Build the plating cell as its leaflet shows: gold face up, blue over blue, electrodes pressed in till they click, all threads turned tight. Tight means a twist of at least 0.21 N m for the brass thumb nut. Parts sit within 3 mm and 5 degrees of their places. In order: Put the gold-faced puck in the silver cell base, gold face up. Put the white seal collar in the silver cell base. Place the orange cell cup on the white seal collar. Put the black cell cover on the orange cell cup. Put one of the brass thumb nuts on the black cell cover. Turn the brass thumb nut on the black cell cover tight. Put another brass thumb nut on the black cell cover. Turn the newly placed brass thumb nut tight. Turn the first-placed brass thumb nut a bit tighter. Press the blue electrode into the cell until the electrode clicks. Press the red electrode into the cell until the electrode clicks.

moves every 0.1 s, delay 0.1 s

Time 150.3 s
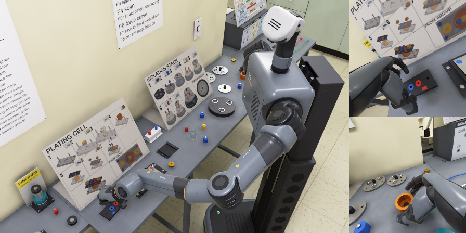C542 R613785671431564467457500590066t517506624i527588625m506589624r487540567e636723588 L440783436499600500591501457039t517491615i527416616m506456574r487460567e540703395

hold
R499500500
hold
hold
Rt500502500i500497500m500497500
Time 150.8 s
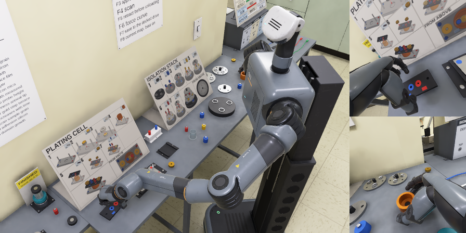C542 R612786671431564467457500590066t517506624i527588625m506588624r487540567e636723587 L440783436499600500591501457039t517491615i527416616m506456574r487460567e540703395

Rt500504500i499495500m500495500
Rt500504500i499495500m500495500
Rt500504500i500495500m500495500
Rt500504500i500495500m500495500
Rt500504500i500495500m500495500
